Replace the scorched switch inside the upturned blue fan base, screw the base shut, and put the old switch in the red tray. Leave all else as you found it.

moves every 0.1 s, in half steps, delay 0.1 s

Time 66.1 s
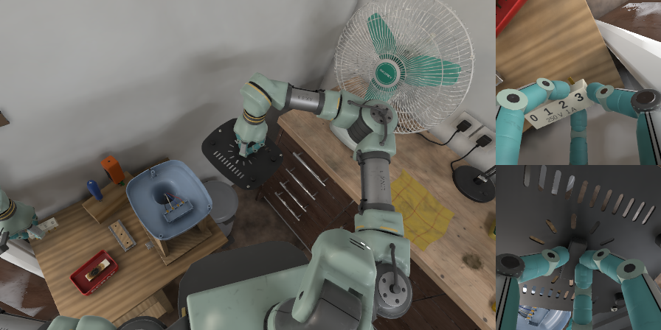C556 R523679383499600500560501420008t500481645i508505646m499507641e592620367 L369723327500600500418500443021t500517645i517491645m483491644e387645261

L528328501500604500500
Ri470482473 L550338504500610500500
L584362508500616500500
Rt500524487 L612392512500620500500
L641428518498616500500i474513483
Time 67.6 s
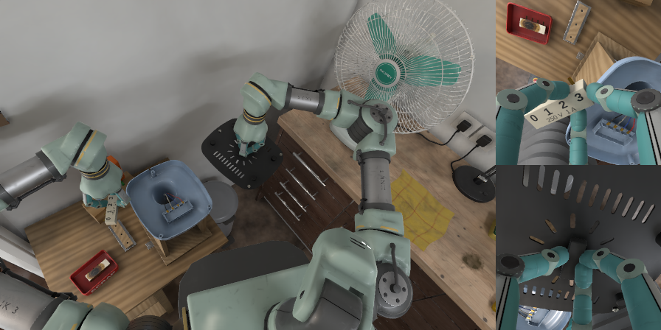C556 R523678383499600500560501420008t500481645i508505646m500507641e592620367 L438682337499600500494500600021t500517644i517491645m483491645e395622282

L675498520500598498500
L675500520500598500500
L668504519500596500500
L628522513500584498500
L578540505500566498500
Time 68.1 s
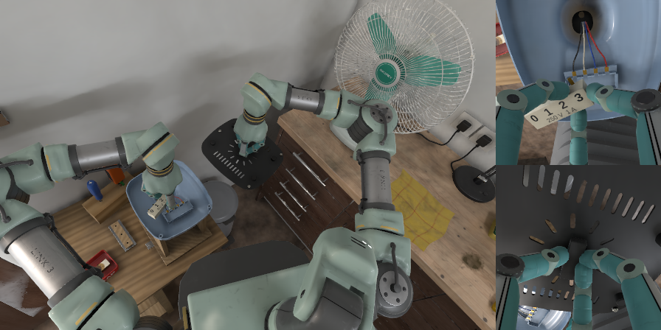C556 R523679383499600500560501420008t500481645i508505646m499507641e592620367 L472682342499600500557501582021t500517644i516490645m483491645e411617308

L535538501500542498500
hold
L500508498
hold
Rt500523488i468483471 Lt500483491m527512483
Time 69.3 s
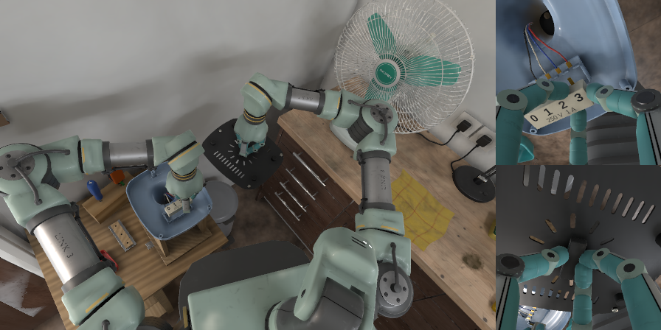C556 R523679383499600500560501420008t500481645i508505646m499507641e592620367 L482688343500600500579500561021t500517644i516490645m483490645e418620316

L500498498
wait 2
L502516500498500502500
L504532503
Ri468483470 L504540503497500504500
L504536501498500502500
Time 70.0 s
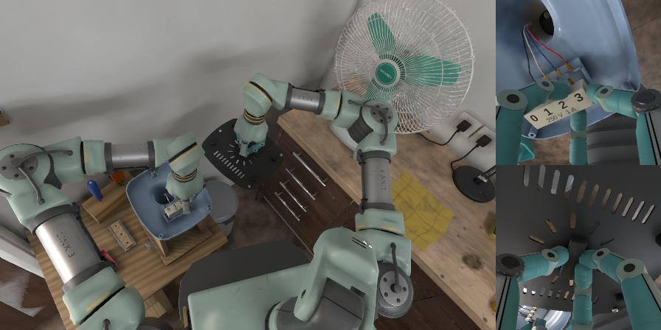C556 R523679383499600500560501420008t500481645i508505646m499507641e592620367 L482691344499600499579501561021t500517644i516490645m483490645e418621316

L502528498
L500522498
L500516498
L500512498
L500512498t500484492i472512482m528512483
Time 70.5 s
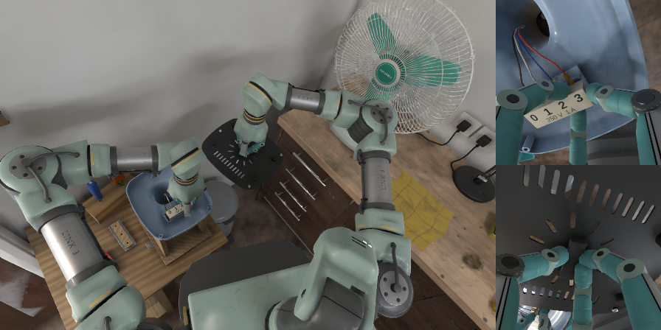C556 R523679383499600500560501420008t500480645i508505646m499507641e592620367 L482696344499600498579502561021t500517644i516490645m483490645e419625318

L500514498
Lt500483491i471513481m529513481
Rt500522489i467483469
hold
Lt500482490i474516482m526516482
hold
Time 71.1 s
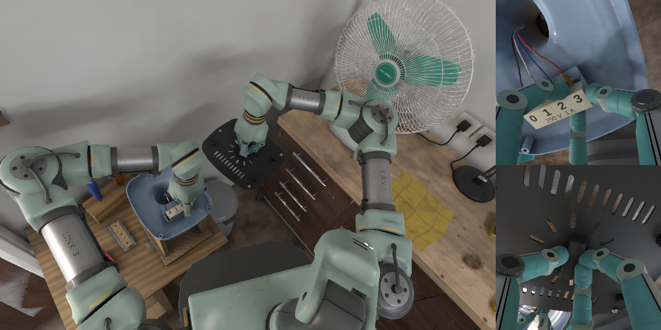C556 R523679383498600500560501420008t500480646i508505646m499506641e592620367 L482696344499600499579502561021t500516644i516490645m483490644e419625318

hold
L499504496t500481489i472516481m527516481
L499496496
L499486496t500481489i471516480m529515481
L499480496
L501480496
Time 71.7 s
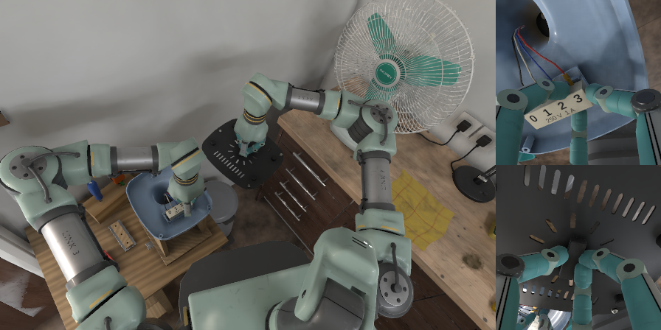C556 R523679384499600500560501420008t500480646i508505646m499506641e592620367 L482696344499600498579502561020t500516644i516491644m483491644e419625318

hold
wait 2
Li472515480m528515481
hold
L500500498500500502500
L500506498497500504500
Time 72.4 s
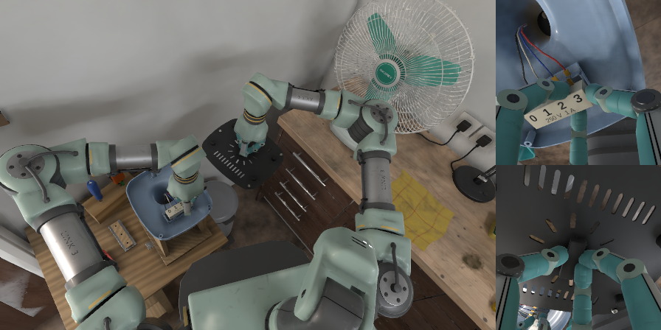C556 R523679383499600500560501420008t500480646i508505646m499506641e592620367 L482694344499600498579502561020t500516644i516491644m483491644e419624318

L500512498497500506500
L502516498
L502516498
L502514498
L500512498
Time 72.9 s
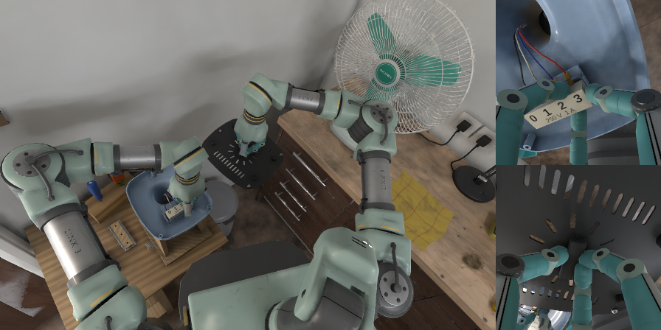C556 R523679383499600500560501420008t500480646i508505646m499506641e592620367 L482696344496600497579505561020t500516643i516491644m483491644e421624319

Ri467483468 L500514498i471516480m529515480
hold
hold
hold
L498506498
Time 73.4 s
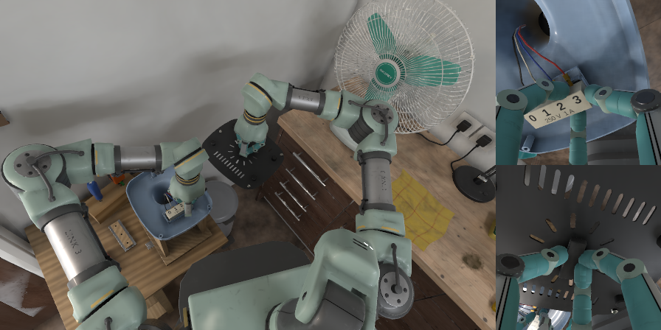C556 R523678383498600500560501420008t500480646i508504646m499506641e592620367 L482697344496600497579505561020t500515643i516491644m483490644e421625319

L498498498
L498490498
L500482498t500482490i470515479m530516479
L501482496
hold
hold
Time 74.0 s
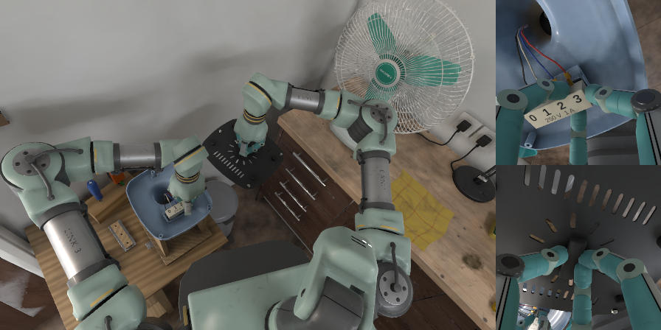C556 R523679384499600500560501420008t500480646i508504646m499506641e592620367 L482695344496600497579505561020t500515643i517491645m483491644e421623319

hold
hold
hold
L500502498498502502500m529515480
L502508498497502504500
L502512498
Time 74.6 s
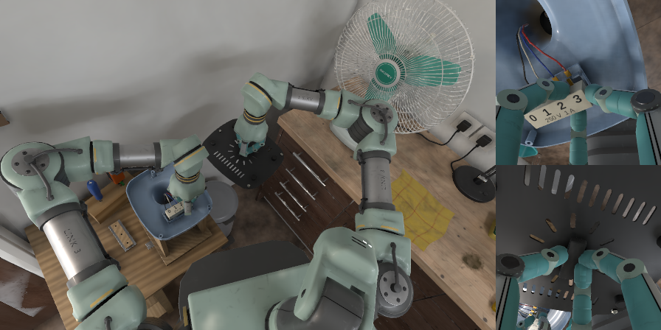C556 R523679383499600500560501420008t500480646i508504646m499506641e592620367 L482695344496600496579505561020t500515643i516491645m483491644e421623319

L502516498
L500514498500500502500
L501514496
Ri466484467 L501514496
L501516496t500483491m530515480
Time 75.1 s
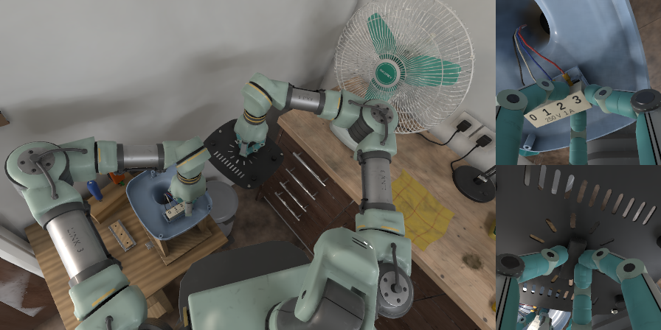C556 R523678383499600500560501420008t500480646i508504646m499506641e592620367 L482697344495600496579507561020t500515643i516490645m483490644e422624320

hold
Lt500482490i471517480m529517480
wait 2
L499506496
L499498496
L499490496
L499484496
L499482496
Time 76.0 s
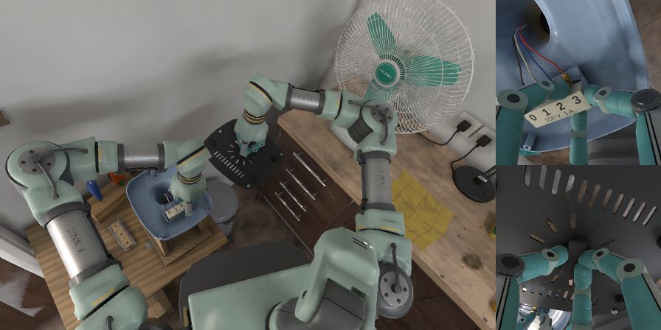C556 R523679383499600500560501420008t500480646i508504646m499506641e592620367 L482696344494600496579507561019t500515643i516491645m483491644e422624320

hold
Li472515480m528515481
hold
hold
hold
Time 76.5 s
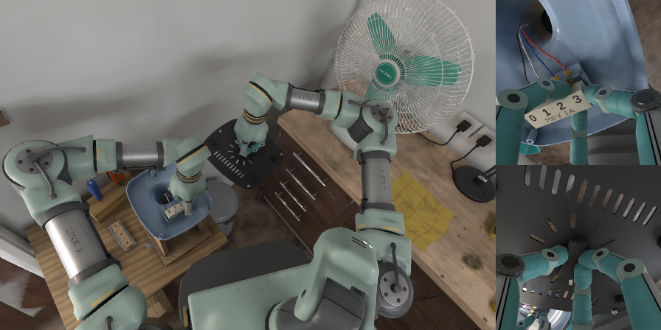C556 R523679383499600500560501420008t500480646i508504646m499506641e592620367 L482695344494600495579507561019t500515643i517492645m483491644e422622320

L500504498i472514481m527514482
L499508496498500502500
L499514494
L499516496
L501514496
L500512498
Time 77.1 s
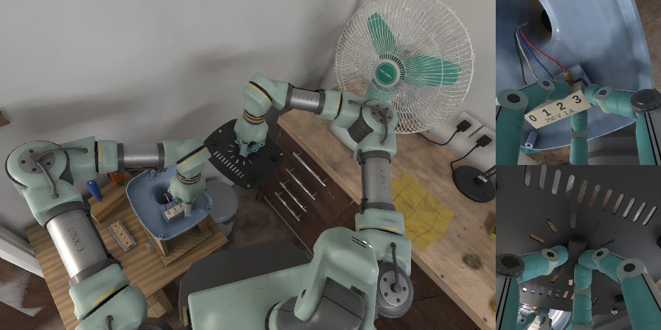C556 R523679383499600500560501420008t500480646i508504646m499506641e592620367 L482697344494600494579508561019t500515643i517491645m483491644e422624320

L501510496
L503508496
L503508496
hold
hold
L501500496
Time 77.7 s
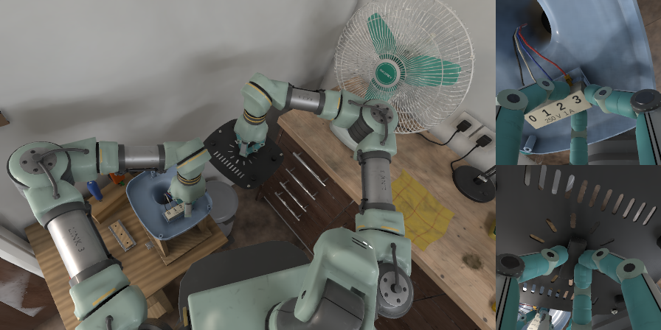C556 R523679383499600500560501420008t500480646i508504646m499506641e592620367 L482698344493600495579509561019t500515643i516491644m483491644e422624321

L501492496
L501484496
L501476496
L503476496
hold
Rt500522489i466484466
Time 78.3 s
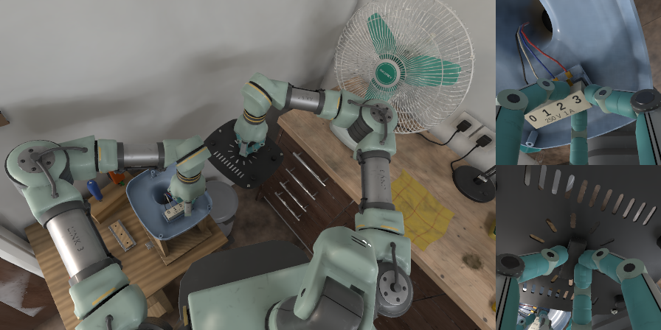C556 R523679383499600500560501420008t500480646i508504646m499506641e592620367 L482696344494600494579509561019t500515643i516491645m483491645e422623320

Li473515482
Rt500524487i470483473 L500498498
Ri471483474
Rt500523488i469483471 L499500496
L499506496
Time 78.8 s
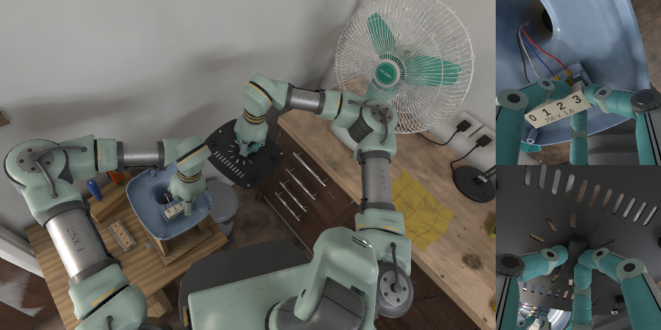C556 R523679383499600500560501420008t500480646i508504645m499506641e592620367 L482695344494600494579509561019t500515643i517491645m483491644e422622320

L499510496
L499514496
L500514498
L500514498
L501512496
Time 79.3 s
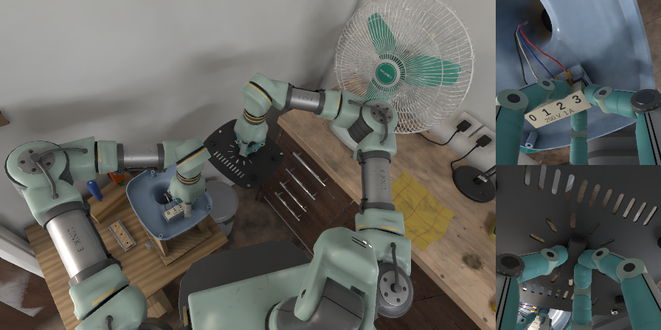C556 R523679383499600500560501420008t500480646i508504645m499506641e592620367 L482697343494600494579508561019t500515643i517491645m483491644e422624320

L501512496
hold
hold
hold
L501502496
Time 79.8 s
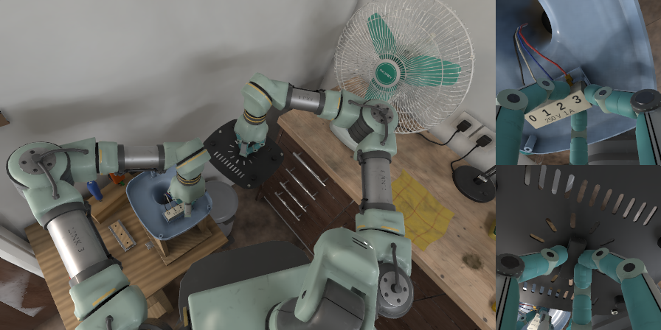C556 R523679383498600500560501420008t500480646i508504645m499506641e592620367 L482698344493600495579508561019t500515643i517491644m483491644e422624320

L501494496
L501484496
L501478494
L501478494
L501484496
hold
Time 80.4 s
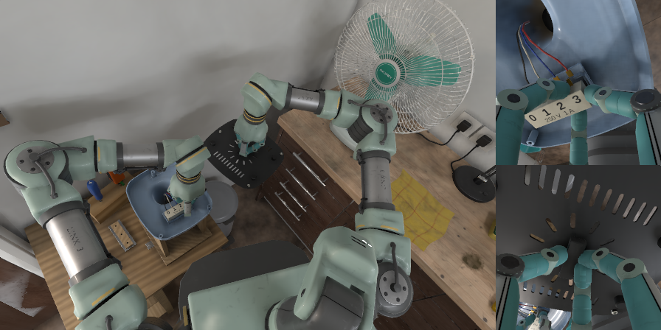C556 R523679383499600500560501420008t500480646i508504645m499506641e592620367 L482696343494600494579509561019t500515643i517491645m483491644e422623320

hold
Li474514482m526514483
hold
L503500496500502502500
Rt500522489i468483470 L503504496
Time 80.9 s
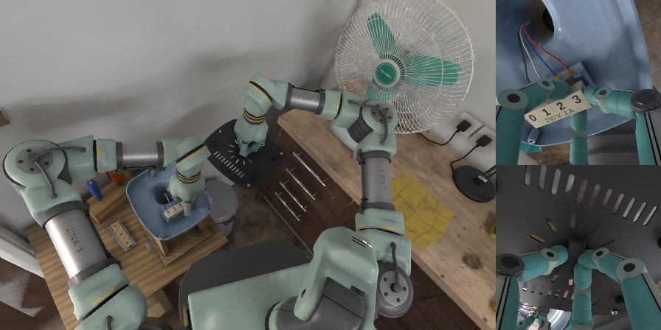C556 R523679383499600500560501420008t500480646i508504645m499506641e592620367 L482695343494600494579509561019t500515643i517491645m483491645e422623320

L503508496499502504500
L502512498
L502514498
L502514498
L501512496
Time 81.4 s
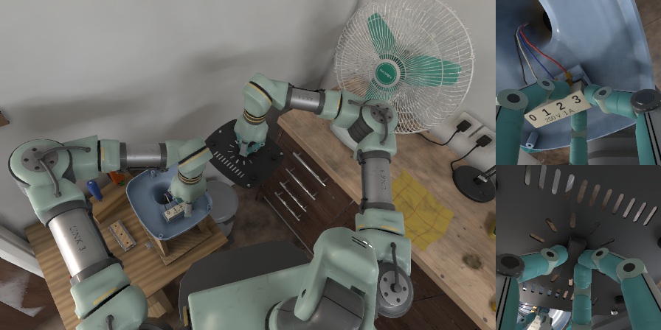C556 R523679383499600500560501420008t500479646i508504645m499506641e592620367 L482697344492599494580510560019t500515643i517491645m483491645e423623321

L501512494500500500500
L501508494
hold
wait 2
L501500494i473515482m527514482
L501492494
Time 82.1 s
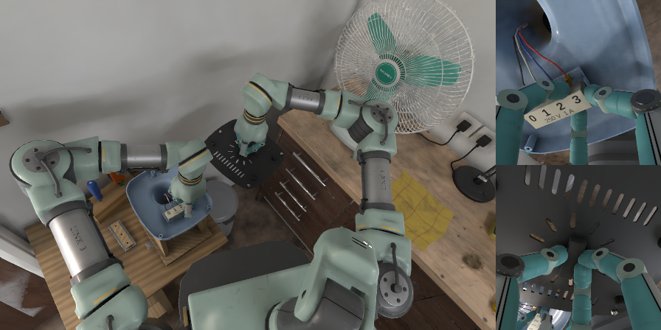C556 R523679383499600500560501420008t500479646i508504645m499506641e592620367 L482698344492600495579510560019t500515643i517491644m483491644e423624321

L501484494
L501478494
L501478494
hold
hold
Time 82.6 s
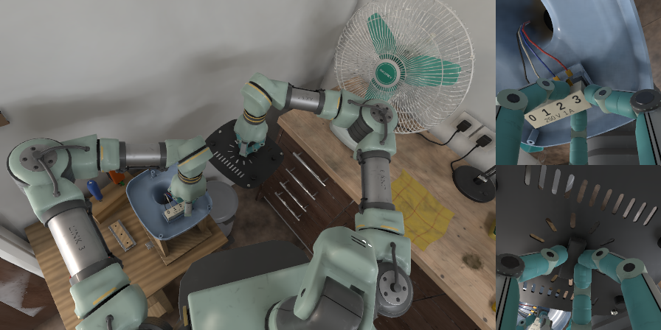C556 R523679383499600500560501420008t500479646i508504645m499506641e592620367 L482695343492599494579510560019t500515643i517491645m483491645e423622321

hold
hold
L500500498i473514483m526514483
L503504496
Ri468483469 L503508494
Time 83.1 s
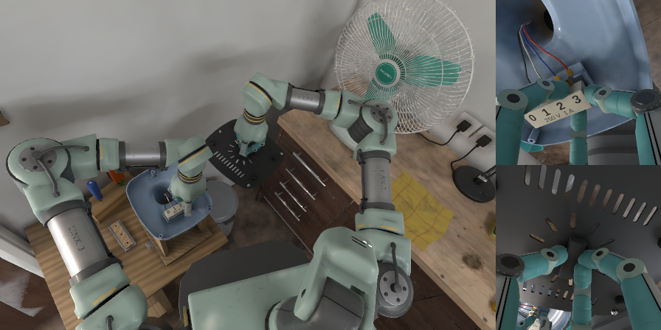C556 R523679383499600500560501420008t500479646i508504645m499506641e592620367 L482695343492599494579510560019t500515643i517491645m483491645e423622321

L503508494
L501506496
hold
hold
L500502498t500483490i474514483m525514484
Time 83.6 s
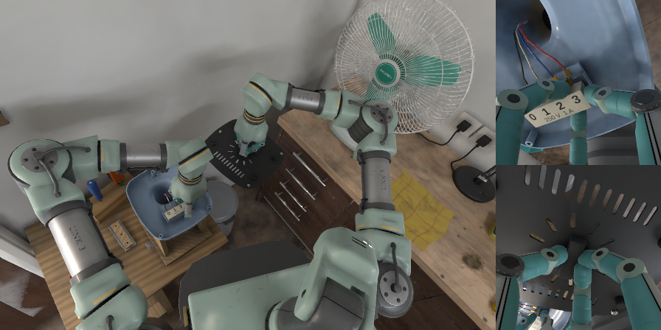C556 R523679383499600500560501420008t500479646i508504645m499506641e592620367 L482696343492600494579510560019t500514643i517491645m483491645e423623321

L498506500
L498510500
L498512498
L500514498
L498516498i473515482m526514484
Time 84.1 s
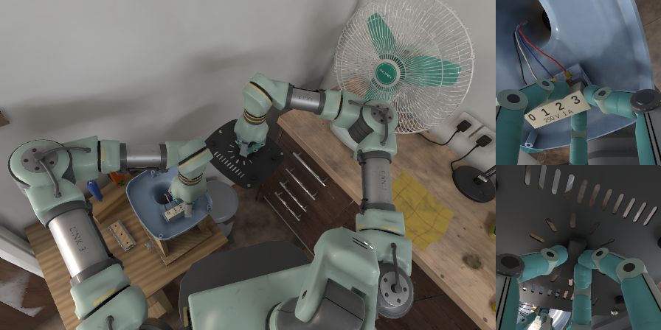C556 R523678383498600500560501420008t500479646i508504645m499506641e592620367 L482697343492600494580510560019t500514642i517491645m483491644e423623321

Li472516481m527513483
L499514496
Lt500484491i471517480m529512482
hold
hold
Rt500521490i467483468 L497504495
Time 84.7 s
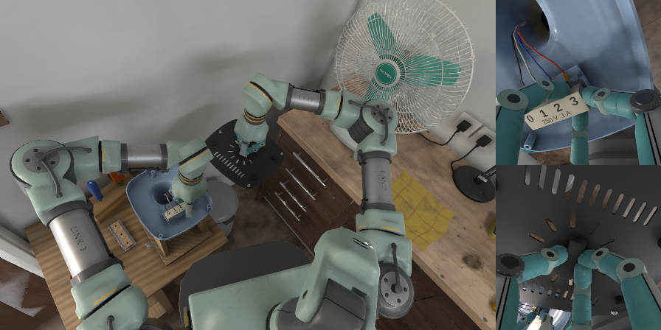C556 R523679383498600500560501420008t500479646i508504645m499506641e592620367 L482697343492600494579510560018t500512641i517491645m483492644e423624321

L497498495i471516479m530512481
L496496497
Rt500525487i470484474 L496494497t500485492m529511482
hold
Li471515480m529510482
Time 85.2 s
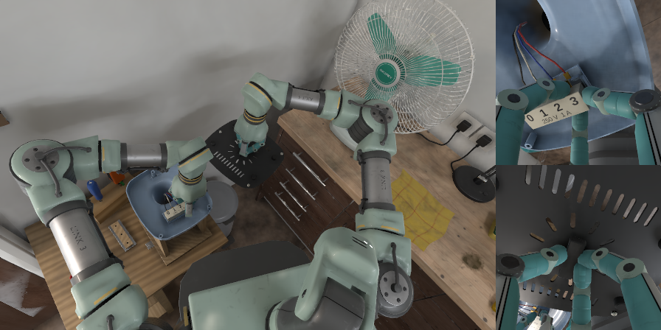C556 R523679383499600500560501420008t500479646i508504645m499505641e592620367 L482697343492599494580510560017t500512641i517491645m483492644e423623321

Rt500523489i468483470 Lt500486492i472514481m528510483
L500496498m527509484
Lt500487493i473513482
Rt500525487i470484474 Lt500488494i473513483m526509485
L502498500504496503500t500489494i474512483m526508485
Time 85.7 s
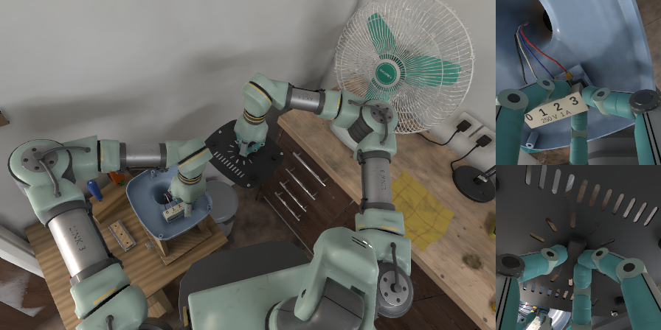C556 R523679383499600500560501420008t500479647i508504645m499505641e592620367 L482697343492599494579510560017t500512642i517491645m483491645e423623321

L504498501509492508500
Rt500523488i468483469 L504498501510490510500t500489494i475511484m525508486
L504498501508492510500t500490495m524507487
Li475511485
Rt500525487i470484474
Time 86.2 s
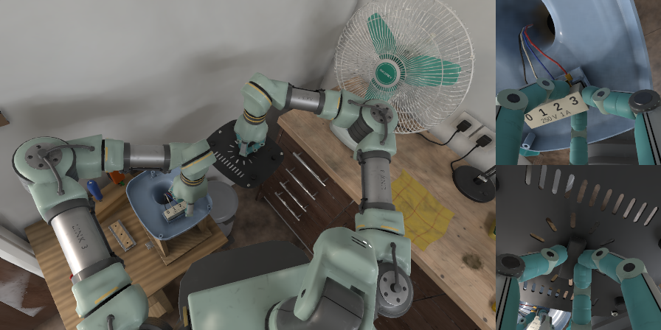C556 R523679383499600500560501420008t500479647i508504645m499506641e592620367 L482697344488599498577511564018t500512642i517491645m483491645e425622322

hold
Rt500523489i468483470 Lt500491495i475510485m524506487
Rt500523488
hold
Rt500525487i470484474
L501500496
Rt500523488i468483469 L501504496
L501508496
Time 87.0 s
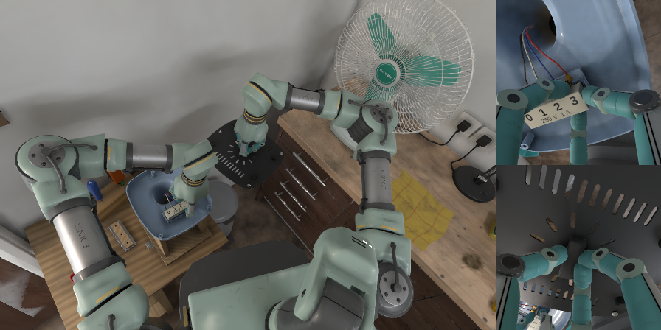C556 R523679383499600500560501420008t500479647i508504645m499506641e592620367 L482697344487599498576511564018t500512642i517491645m483491645e426622323

L501510496
Rt500525487i470484474 L501510496t500492496
L500512498
Rt500523488i468483469 Lt500491496i473511483
hold
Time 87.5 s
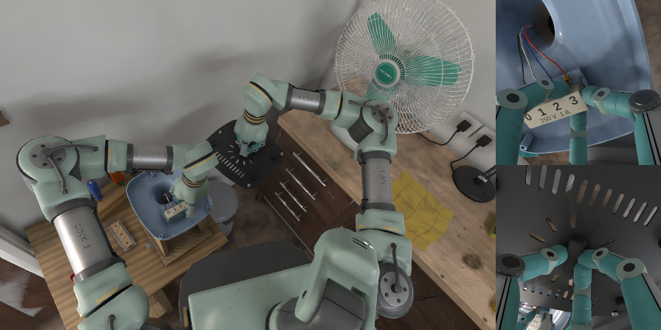C556 R523678383498600500560501420008t500479647i508504645m499506641e592620367 L482698344487599498576511564018t500512642i518491645m484491644e426623323

Lt500490495i471512481m525508486
Rt500525487i470484474 Lt500491495m525508487
Li473510484m524507488
Rt500523488i468483469 Lt500492496
L498508498
L499504496
Rt500525487i470484474 L499502496
hold
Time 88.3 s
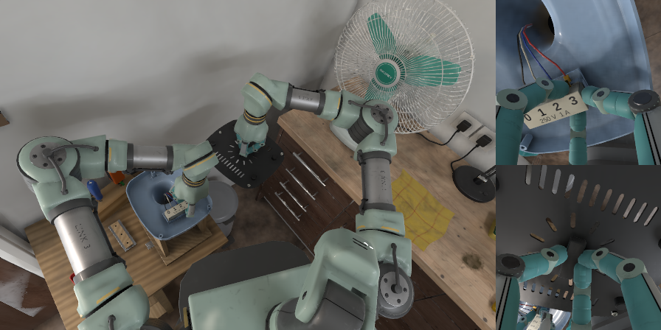C556 R523679383499600500560501420008t500479647i508504645m499506641e592620367 L482698344487599498576511564018t500512642i518491645m484490644e426623323

Rt500523488i468483469
hold
Lt500493497i473509484m523506489
Rt500525487i470484474
Lt500495498i480508489m517506492
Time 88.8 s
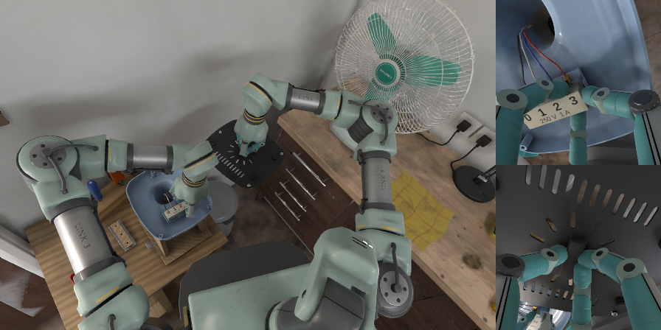C556 R523679383499600500560501420008t500479647i508504645m499506641e592620367 L482698344487599498576511564018t500512642i517491645m484490644e426622323

Rt500523488i468483469 Lt500498499i493503497m506502498
Lt500501500i501500500m499500500
Lt500502500i501499500m498499500
Rt500525487i470484474 Lt500503500i502498500m497498500
Lt500504500i502498500m496497501
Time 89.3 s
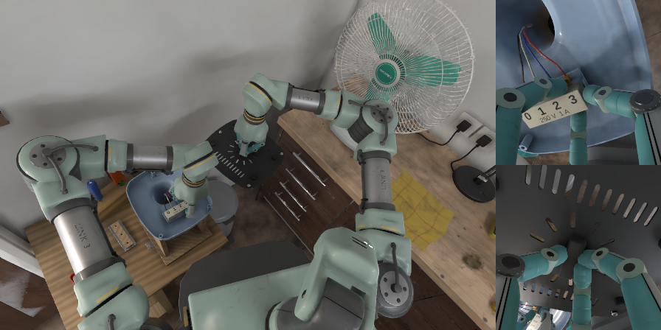C556 R523679383499600500560501420008t500479647i508504645m499506641e592620367 L482698344487599498576511564022t500514643i521490646m483490644e426623323

Rt500523488i468483469 L500500498t500510502i504496500m492495502
Lt500510503i504496500m490494503
Lt500509503m489493504
Rt500525487i470484474 Lt500506502i501499501m497498502
L500496498m501501501
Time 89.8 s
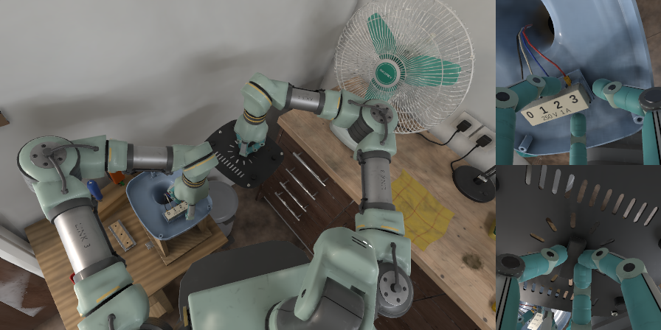C556 R523679383499600500560501420008t500479647i508504645m499506641e592620367 L482698344487599498576511564042t500526646i525486646m472484647e426623323

Rt500523488i468483469 L501486496
L501472496
L501454496
Rt500525487i470484474 L500440498
L500432498
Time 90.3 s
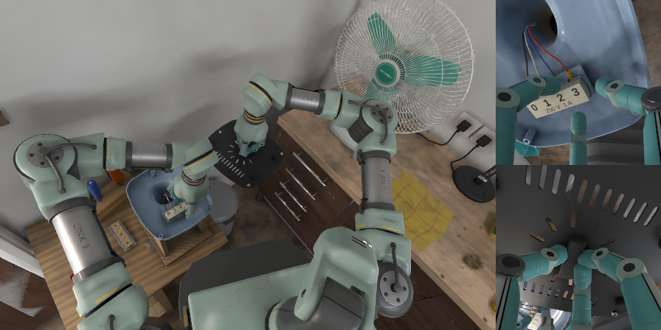C556 R523679383499600500560501420008t500479647i508504645m499506641e592620367 L482694344487599498576511564042t500528646i525486647m475486647e426621322

Rt500523488i468483469 L500434498
L500452498
L500472498
Rt500525487i470484474
hold
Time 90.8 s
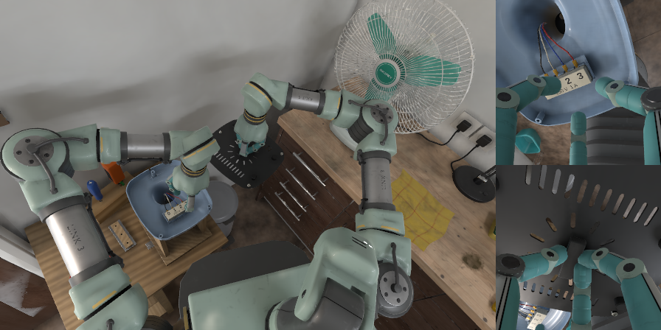C556 R523679383499600500560501420008t500479647i508504645m499506641e592620367 L482685344487599498576511564042t500528646i525486647m475486647e426614320

hold
Rt500523488i468483469 L471484490503470496500t500504501i504498500m497498500
L442468483505440493500t500513501i511494500m490494500
L417456476508412489500t500512500
Rt500525487i470484474 L405452473509402487500
L405454477509398487500
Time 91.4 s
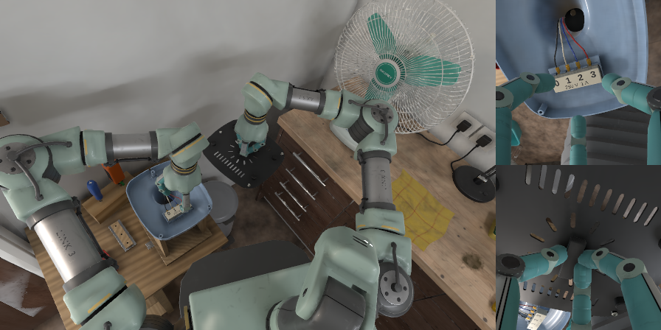C556 R523679383498600500560501420008t500479647i508504645m499506641e592620367 L476681343490599498559508580059t500538647i532481647m468482647e419614314

L407458486509398487500
Rt500523488i468483469 L412466503506398491500
R500496498 L415472520505398495500
R488498489e487512504 L419482541503400496500
R472498478500502502500t500525487i470484474 L420490556502398500500
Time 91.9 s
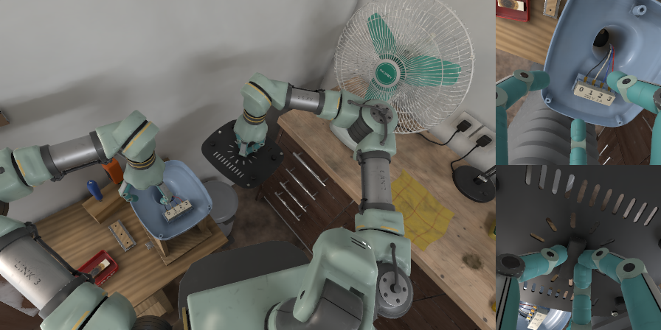C556 R523678383499600500560501420008t500479647i508504645m499506641e592620367 L458674341499600500494500600066t500541647i536480647m465480647e404616298

R448498461502506502500 L421496568500398500500
R430498450502508502500 L420500574500398502500
R416496441502508502500t500523488i468483469 L421502578500398500500
R410496438500508502500 L421502578500400502500
R409496435500508502500t500525487i470484474 L423502579502398500500
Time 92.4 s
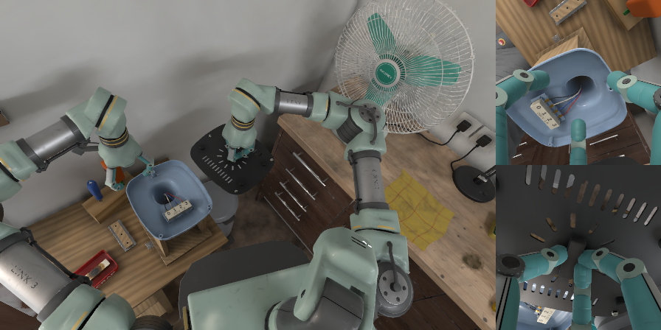C556 R513679377498600500557502418008t500479647i508504645m499506641e584622368 L442673354500600499432501573066t500541647i536480647m465480647e402619296

R411498436500510502500 L423502579502398502500
R411498436502510502500 L425502579502398502500
R411498436502510502500t500523488i468483469 L425504579500398502500
R411498436502510502500 L430510574500398502500
R411498436502508502500t500525487i470484474 L436520567502402502500
